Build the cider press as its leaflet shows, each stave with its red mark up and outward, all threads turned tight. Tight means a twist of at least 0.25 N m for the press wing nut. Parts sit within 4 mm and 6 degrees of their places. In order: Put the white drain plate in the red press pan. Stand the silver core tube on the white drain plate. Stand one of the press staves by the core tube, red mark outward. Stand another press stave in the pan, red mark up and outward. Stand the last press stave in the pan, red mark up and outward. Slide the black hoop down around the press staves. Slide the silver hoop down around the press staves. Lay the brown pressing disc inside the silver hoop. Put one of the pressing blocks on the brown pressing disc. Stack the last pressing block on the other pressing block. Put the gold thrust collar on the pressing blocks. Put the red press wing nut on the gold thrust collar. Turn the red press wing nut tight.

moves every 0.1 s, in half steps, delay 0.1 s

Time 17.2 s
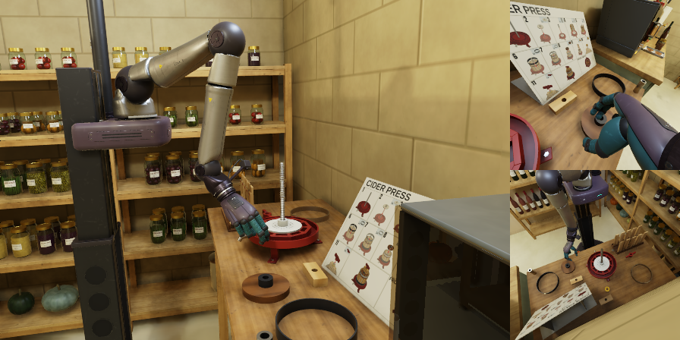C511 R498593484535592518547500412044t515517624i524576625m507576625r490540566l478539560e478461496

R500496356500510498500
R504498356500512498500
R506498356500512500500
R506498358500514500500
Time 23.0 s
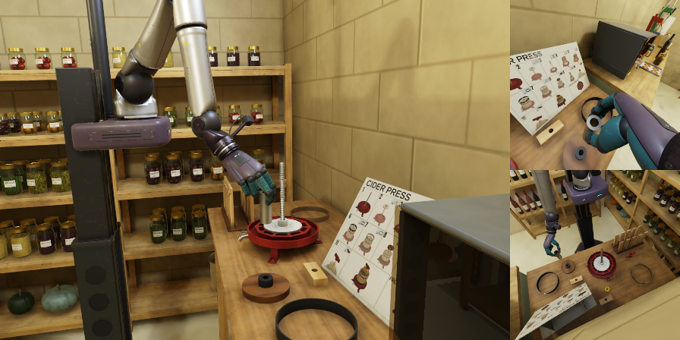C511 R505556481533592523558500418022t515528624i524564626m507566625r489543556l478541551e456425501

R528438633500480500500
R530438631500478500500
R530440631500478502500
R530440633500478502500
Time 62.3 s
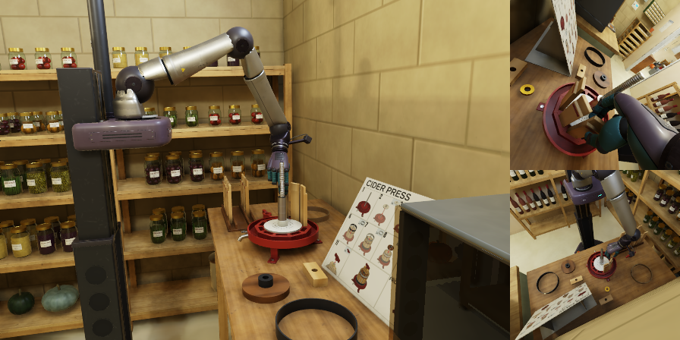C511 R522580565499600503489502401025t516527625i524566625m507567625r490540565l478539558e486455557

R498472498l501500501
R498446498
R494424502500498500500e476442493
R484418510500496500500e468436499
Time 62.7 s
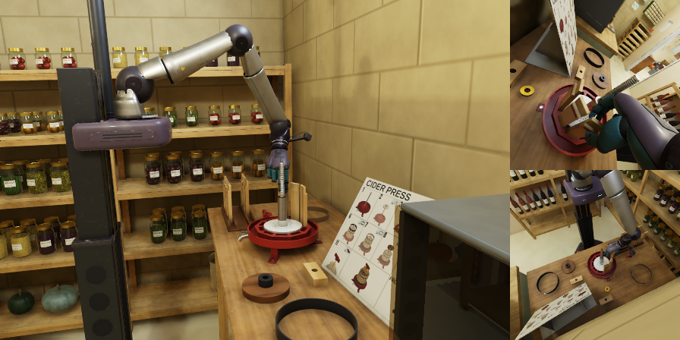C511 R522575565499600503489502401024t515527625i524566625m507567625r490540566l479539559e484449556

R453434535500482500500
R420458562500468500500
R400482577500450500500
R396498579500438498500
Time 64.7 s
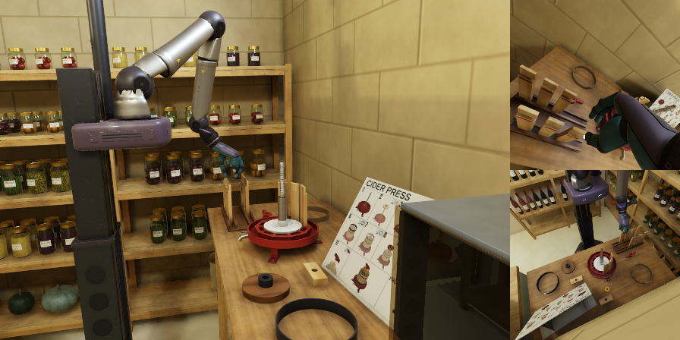C511 R471575606499600500599501516024t515527625i524566625m507567625r490540566l479539559e464439586

R494524500
R498510498500498500500
R500502498500500500500
hold
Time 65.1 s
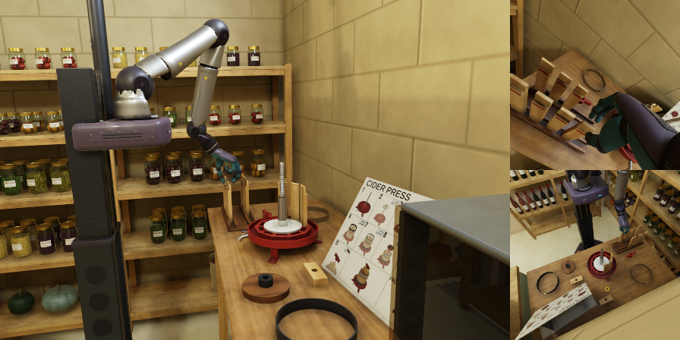C511 R470579606500600500598500519024t515527625i524566625m507567625r490540566l479539559e465443588

hold
R498516496
R498534496t500504500i500496500m499496500
R498550496t500504499i499499500m499498500r500500499l500500499
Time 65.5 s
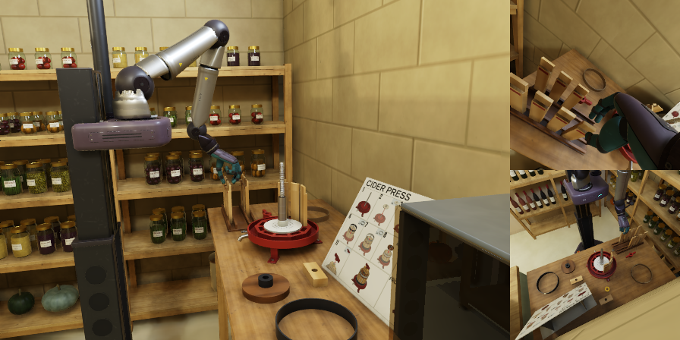C511 R470581606500600500598500519023t515528625i524566625m507566625r490540566l479539559e467445589

R498552498t500503500i500497500m500497500r499500500l500500501
R498546498t500503500i500499500r500500499l500500499
R498534498t500503500i500496500m500495500r500500501l500500501
R498518498t500505500i500495500m500495500
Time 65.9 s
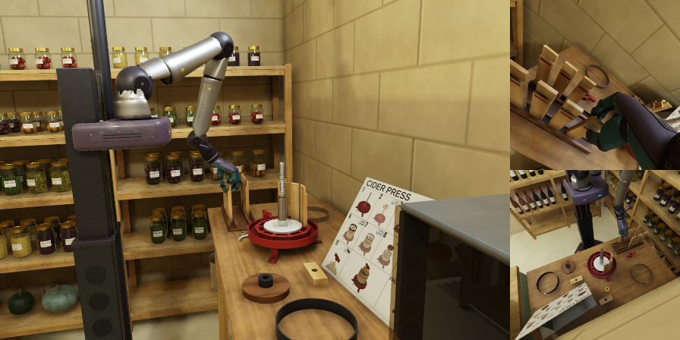C511 R470590606500600500598500519014t515533624i524562625m506561625r490540566l479539559e469454592

R498508498t500504500i500495500m500495500
Rt500499500i500495500m500499500
Rt500503499i499499500m500498499r500500499l500500499
Rr500500497l500500498
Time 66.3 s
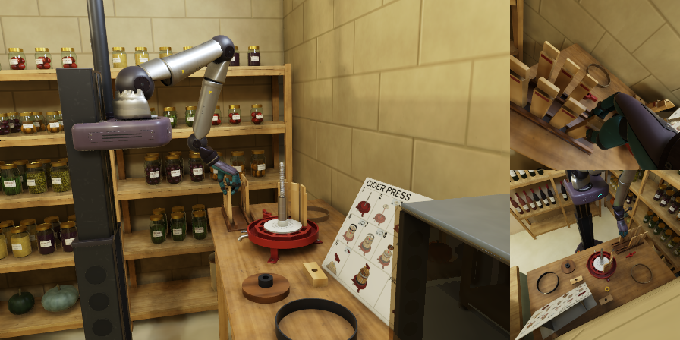C511 R470591606500600500598500518012t515532625i524559626m506559626r490540566l479539560e470456592

R498494498i500501499
R498474498l500500498
R498450498
R500430498i500499500r500501499
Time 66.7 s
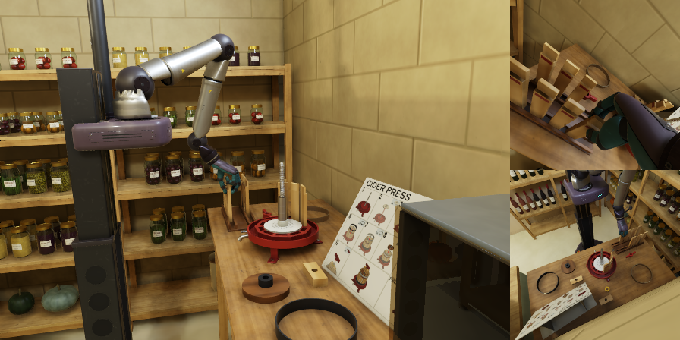C511 R470587606500600500598500518012t515533625i524560625m507560625r490540564l478539557e469452591

R502420494500502500500
R521420477500506500500
R543424453500516500500
R568436428500530500500
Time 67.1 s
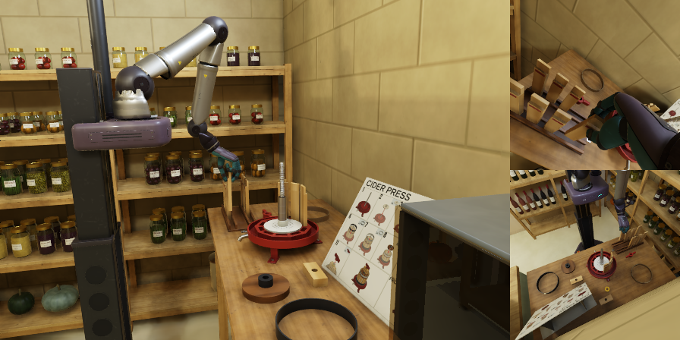C511 R473574603500600500599500515012t515533625i524560626m507560625r490541563l478539557e464437584

R583448412500546500500
R585460410500558500500e498456442
R580468416500566500500e497470456
R572476426500570500500e499480470
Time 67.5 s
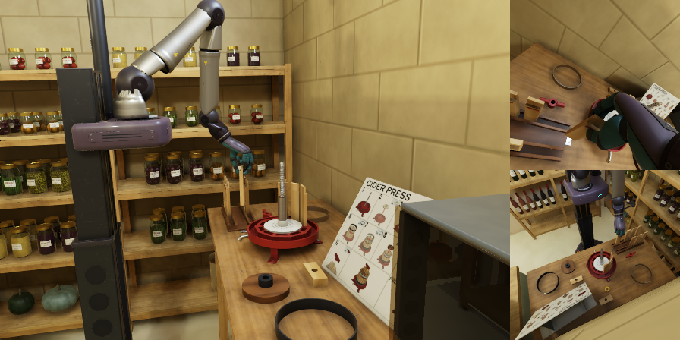C511 R490565587500600500598500478012t515533625i524560626m507560625r490541563l478539557e463428573

R564482434500570500500e501490480
R556486440500570500500e507498482
R552490443498570500500e515506482
R548494447498570500500
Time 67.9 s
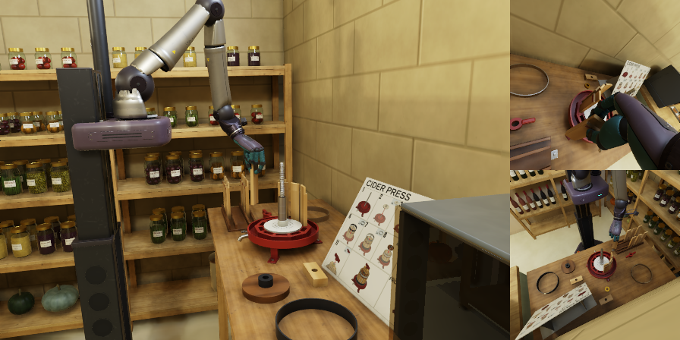C511 R499563578500600500583500444012t515533625i524560626m507560625r490541563l478539557e464427569

R543498451498570500500
R539510455500564500500
R535522457500556500500
R531530455500536500500
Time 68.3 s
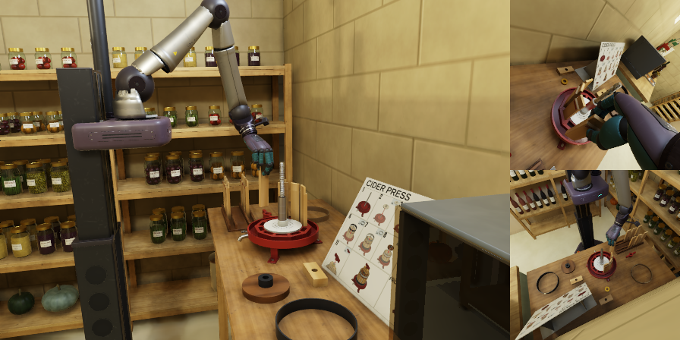C511 R506565570500600500555500416012t515533625i524560626m507560625r490541563l478539557e469431566

R529530451
R519528461
R509528474
R502518490
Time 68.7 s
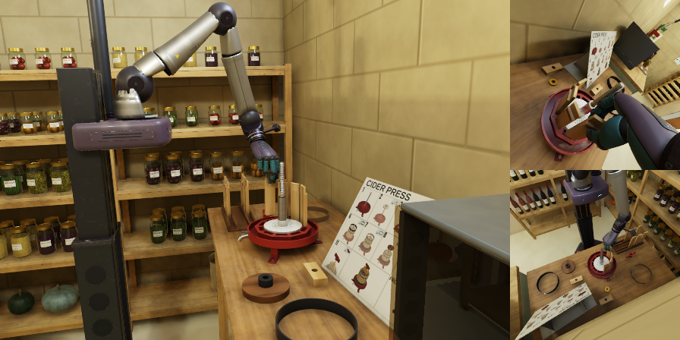C511 R511570563500600500548500412012t515533625i524560626m507560625r490541563l478539557e474436564

hold
hold
hold
R496502498500498496500t501504499r500500499
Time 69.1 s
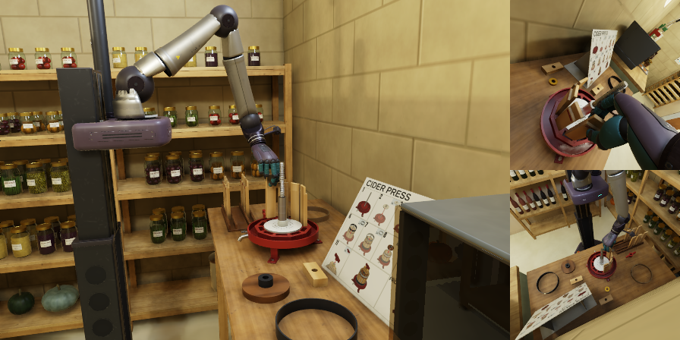C511 R511572563500600500548500412012t515533625i524560626m507560625r490541563l478539557e475437565

R496504500500496494500
R496508500
R498510498
R498512496
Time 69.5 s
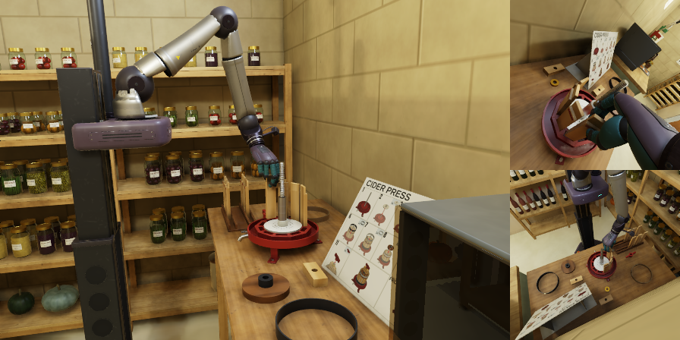C511 R511573563502600500550499413011t515534624i524560626m507560625r490541562l478539557e475438566

R498514496
R498518498
R498522498
R498518498
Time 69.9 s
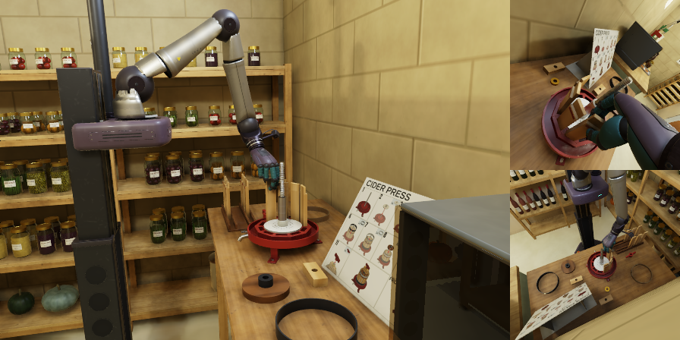C511 R511576563502600500550499413011t515534624i524560626m507560625r490541562l478539557e476441567

hold
hold
hold
R498506498
R498512498
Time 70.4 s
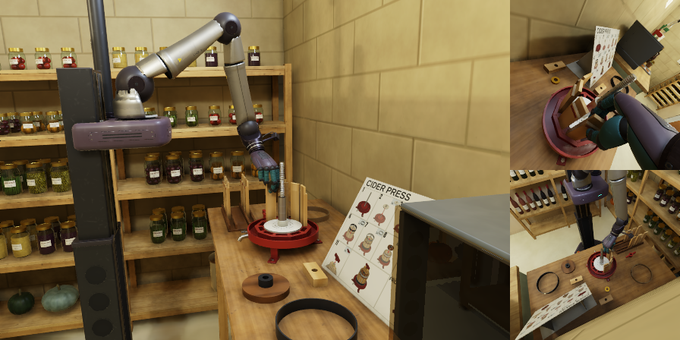C511 R510578563502600500550499413011t515534624i524560626m507560625r490541562l478539557e477442568

R498514498
R498510498t500502500m500499500
Rt500501500m500499500
R500502498t500499500i500501500m500501500
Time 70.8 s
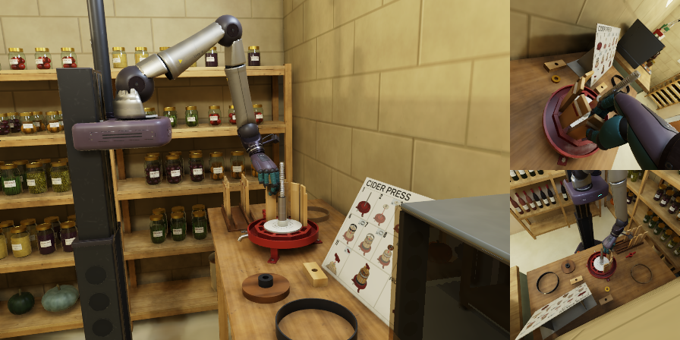C511 R510580563502600500550499413012t515533625i524560626m507560626r490541562l478539557e477444569

Rt500497500i500504500m500503500
Rt500495500i500506500m500506500
Rt500495500m500506500r500500502l500500501
Rl500500502
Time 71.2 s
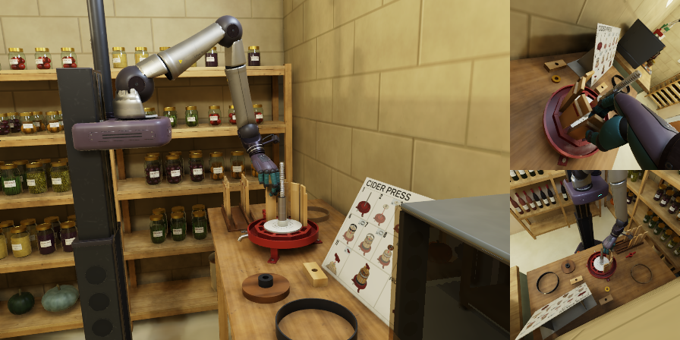C511 R511580563502600500550499413022t515529625i524566626m507565626r490541563l478539557e478444569

hold
Rr500500502
Rl501500501
R498494498
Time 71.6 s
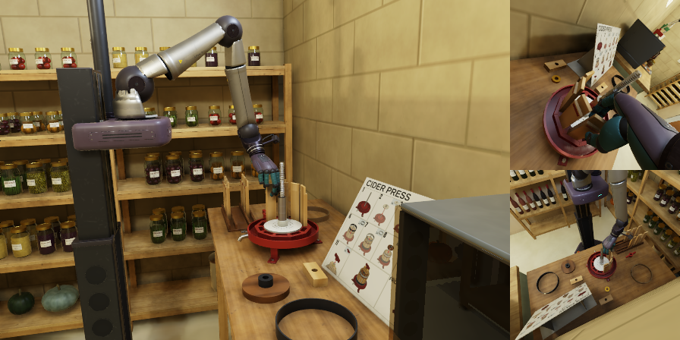C511 R511580563502600500550499413024t515527625i524566626m507567626r490541565l479539559e478444569

R498472498
R496446498
R494424502500498500500
R486418510500492500500
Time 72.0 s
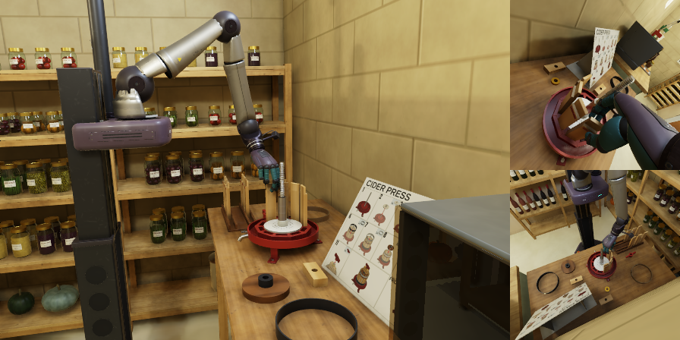C511 R510571564503600500550499414024t515527625i524566626m507567626r490541566l479539559e474438566

R465432541500472500500
R440456574500452502500
R421480600500436502500
R415496608500432502500
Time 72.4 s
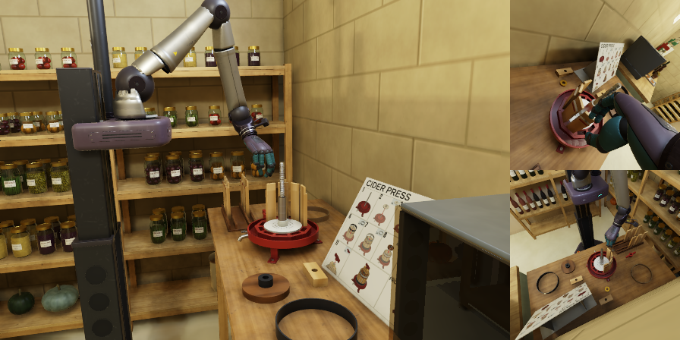C511 R502564574502600500569499428025t515527625i524566626m507567626r490541566l479539559e466429569

R413506610500430502500
R413510610500430502500
R413516608500430502500
R413520608500430500500
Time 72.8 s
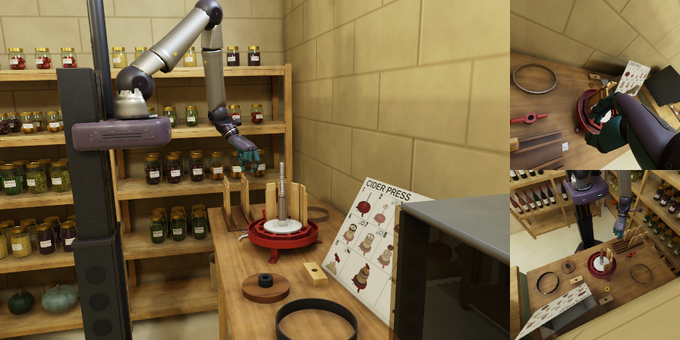C511 R485566596501600500595499468025t515527625i524566626m507567626r490541566l479539559e460429579

R415526608500430500500
R415530608500430502500
R423540596500438502500
R434546582502448502500
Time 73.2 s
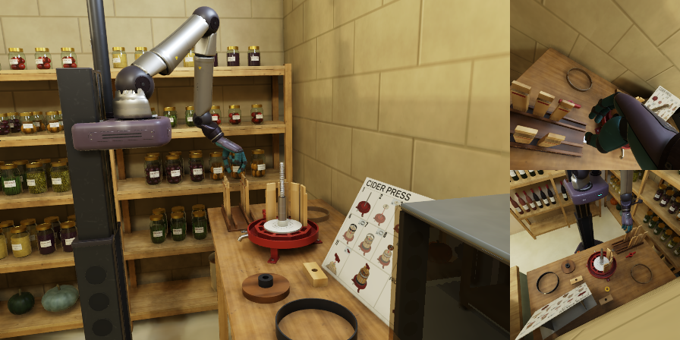C511 R473571613500600499600500503025t515527625i524566626m507567626r490541566l479539559e457434589

R457548551502466500500
R479540523
R494526504
hold
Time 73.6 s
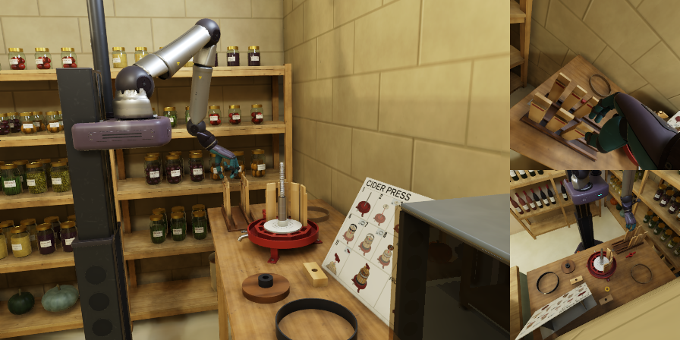C511 R468578620500600500598500518025t515527625i524566626m507567626r490541566l479539559e458442595

hold
hold
R498516496
R498534496500498500500t500502500i500499500m500499500
R498550496t500504499i500498499m500498499r500500499l500500499
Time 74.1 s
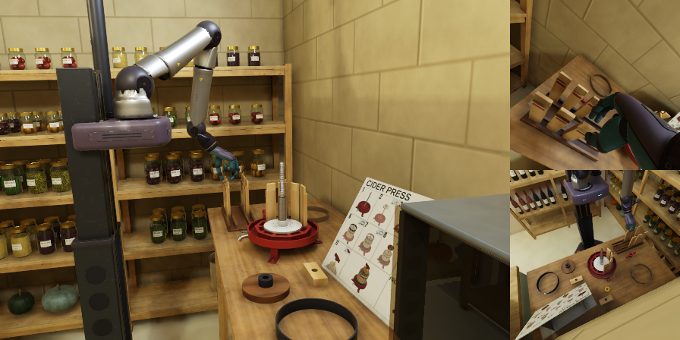C511 R468581620500600500598500519024t515527625i524566626m507567626r490541566l479539559e459445597

R498552498t500503500i500497500m500496500r500499501l500500501
R498544498t500503499m500498499r500499500l500500499
R498534498t500503500i500497500m500496500r500500501l500500501
R500518498t500504500i500495500m500495500
